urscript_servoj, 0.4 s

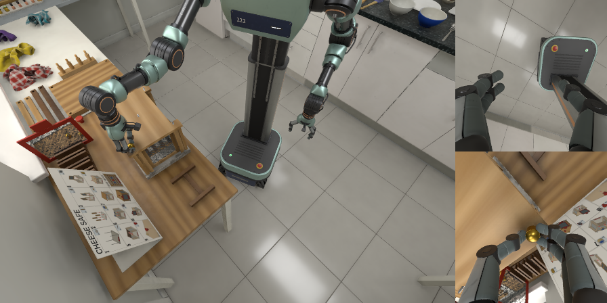R joints 54 7 50 4 -105 -28, 660 -302 1039, 0 0 -100, 92 39 0, 13, tips 0 -15 145, 12 16 146, -12 15 146. L joints -48 12 108 9 -59 94, 115 289 731, 0 0 -100, 1 -100 0, 90, tips 0 54 145, 12 -53 147, -12 -53 147. Torso joints 834. Base. Camera 919 223 1734, -46 -22 -86, -40 92 -2
servoj([0.9487, 0.1163, 0.8789, 0.0667, -1.8270, -0.4809]) # right
rq_move(228) # right
set_thumb([0.000, -0.015, 0.145]) # right
set_index([0.012, 0.016, 0.146]) # right
set_middle([-0.012, 0.015, 0.146]) # right
servoj([-0.8382, 0.2093, 1.8809, 0.1654, -1.0371, 1.6480]) # left
rq_move(74) # left
set_thumb([0.000, 0.054, 0.145]) # left
set_index([0.012, -0.053, 0.147]) # left
set_middle([-0.012, -0.053, 0.147]) # left
set_torso([0.834])
set_base([0.000, 0.000, 0.0000])

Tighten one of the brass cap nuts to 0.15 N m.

servoj([0.9568, 0.1106, 0.8664, 0.0623, -1.8294, 0.4194]) # right
rq_move(255) # right
set_thumb([0.000, -0.006, 0.141]) # right
set_index([0.012, 0.009, 0.143]) # right
set_middle([-0.012, 0.008, 0.144]) # right
servoj([-0.8371, 0.2098, 1.8799, 0.1664, -1.0374, 1.6477]) # left
rq_move(73) # left
set_thumb([0.000, 0.054, 0.146]) # left
set_index([0.012, -0.052, 0.147]) # left
set_base([0.000, 0.000, 0.0006])
